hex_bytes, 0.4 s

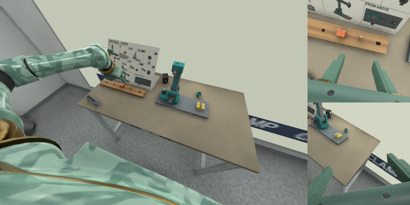R 524 227 -25, -10 50 86, 87 -38 32, 110. L -202 396 481, 11 90 41, 94 4 -34, 56. Base. Head 21 52. Camera 580, 0 79 61, 100 0 0

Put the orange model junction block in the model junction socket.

8008008008008008000007EF505B617898368027EA800800800800800
